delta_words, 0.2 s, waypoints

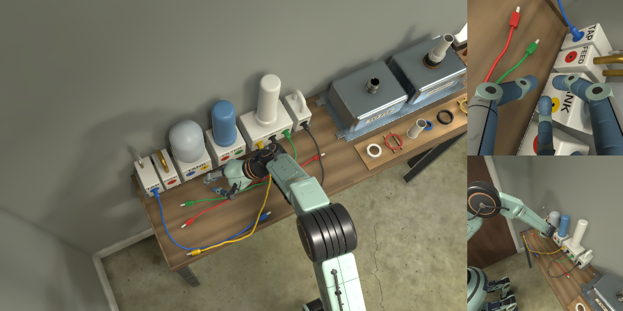R -71 1306 420, -73 69 -4, -40 -37 84, 22, tips 0 -19 147, 17 10 147, -17 10 146. Base. Camera 1414, 0 93 36, 100 1 0

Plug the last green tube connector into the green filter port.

R left 18 down 16 near 11 ccw 6 tipright 1 open 1i500500500m500500500 B500500500
